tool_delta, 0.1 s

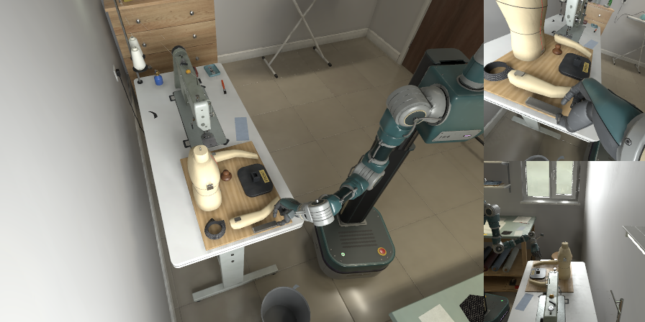R 144 1045 559, -38 91 -14, -33 0 94, 10, tips 16 29 123, 16 64 124, 6 43 73, -10 40 65, -21 39 58. Base. Camera 1102, 1 78 63, 100 -1 0

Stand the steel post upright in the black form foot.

R499500505500500500499t500500500i500501500m500500500r500500501l500500500 B500500500
